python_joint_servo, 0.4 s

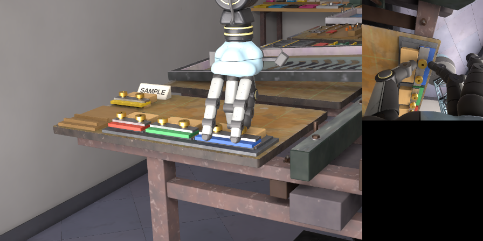R joints -20 43 -40 107 37 45 90, 689 -110 59, -2 -2 -100, -64 -77 3, 27, tips 0 -27 176, 30 109 168, 0 23 178, -30 110 168. Torso joints 589. Base. Camera 295 -1281 431, 21 94 -28, 97 -24 -6
arm.servo_j([-0.357, 0.754, -0.700, 1.863, 0.641, 0.779, 1.574])
arm.gripper.move(0.027)
arm.move_thumb(0.000, -0.027, 0.176)
arm.move_index(0.030, 0.109, 0.168)
arm.move_middle(0.000, 0.023, 0.178)
arm.move_ring(-0.030, 0.110, 0.168)
torso.move(0.589)
base.move(0.000, 0.000, 0.000)

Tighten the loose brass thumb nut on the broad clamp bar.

arm.servo_j([-0.222, 0.684, -0.503, 1.878, 0.455, 0.688, 0.924])
arm.move_index(0.030, 0.124, 0.158)
arm.move_middle(0.000, 0.024, 0.178)
arm.move_ring(-0.030, 0.123, 0.158)
